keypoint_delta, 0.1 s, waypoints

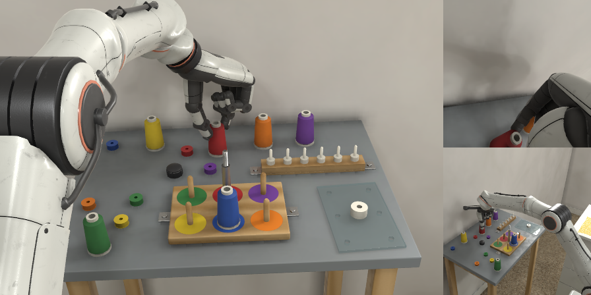R -36 562 923, 1 100 1, 72 -2 69, 12, tips 22 42 176, 22 88 178, 9 63 99, -14 57 88, -30 57 78. Camera 627, -3 55 83, 100 5 0

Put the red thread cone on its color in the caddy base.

R502473486508499509491499492t501514496i502487496m500500495r500501495l500501496
